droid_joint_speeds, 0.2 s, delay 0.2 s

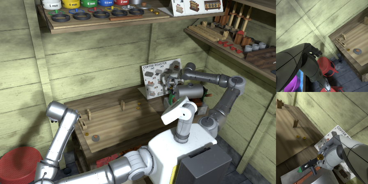R joints 89 91 -88 108 93 -46 18, 657 -426 231, 0 0 -100, 94 34 0, 18, tips 16 33 135, 26 67 136, 7 68 135, -11 47 60. L joints 10 85 26 129 84 -92 39, 483 469 321, 0 0 -100, -100 0 0, 104, tips 9 10 133, 25 -112 135, 7 -113 135, -11 -113 131. Torso joints 652. Base. Camera -462 582 1202, 69 -43 -58, -49 -87 7

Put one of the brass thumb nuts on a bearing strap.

[0.04, -0.22, -0.08, 0.26, -1.06, -1.09, 2.52, 0.97, 0.003, 0.013, -0.006, -0.001, -0.006, -0.005, 0.000, -0.005, -0.001, 0.000, 0.000, 0.000, 0.00, 0.00, -0.01, 0.00, -0.01, 0.01, 0.00, 0.00, 0.000, 0.000, 0.000, 0.000, 0.000, 0.000, 0.000, 0.000, 0.000, 0.000, 0.000, 0.000, 0.004, 0.000, 0.000, 0.00]
